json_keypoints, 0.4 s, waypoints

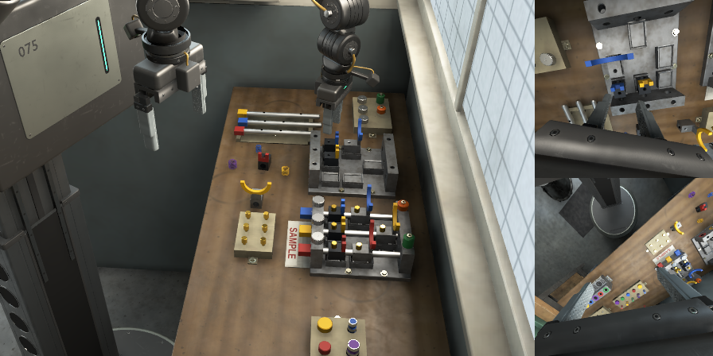R 311 42 406, 0 0 -100, 0 100 0, 110. L 334 566 113, 0 -2 -100, 10 -99 2, 44. Base. Camera 875 -577 964, -42 65 -63, 84 54 0
{"right": {"points": [310.9, 41.5, 525.8, 311.4, -23.2, 405.6, 311.0, 106.8, 406.0]}, "left": {"points": [333.9, 567.9, 233.4, 337.0, 534.1, 113.9, 330.6, 597.7, 112.8]}, "base": [0.0, 0.0, 0.000]}

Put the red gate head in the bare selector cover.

{"right": {"points": [311.3, 42.0, 525.6, 311.9, -22.6, 405.5, 311.5, 107.4, 405.8]}, "left": {"points": [266.8, 518.9, 233.4, 250.5, 486.3, 114.7, 284.9, 540.2, 112.4]}}
